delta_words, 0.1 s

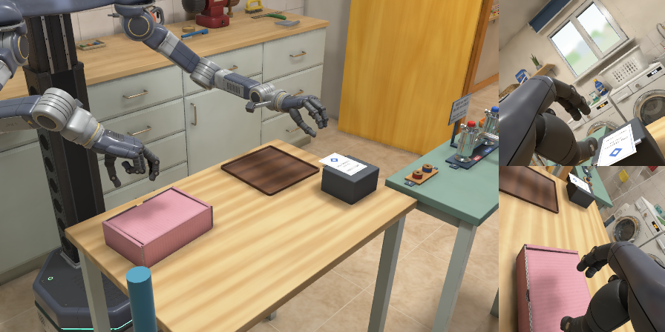R -261 576 989, 14 99 4, 96 -14 25, 64, tips 15 7 124, 24 87 125, 6 86 125, -9 41 66, -21 39 59. L 199 585 1293, 55 60 -58, -41 80 43, 31, tips 15 -24 124, 24 -70 125, 6 -70 125, -10 -40 67, -21 -39 60. Base. Camera 741, 0 48 88, 100 -1 0

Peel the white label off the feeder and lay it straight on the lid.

R right 0 tipaway 0t500500500i500500500m500499500r500500500l500500500 L right 2 down 37 tipnear 4 tipright 4 open 1t500500500i500499500m500500500r500500500l500500499 B500500500
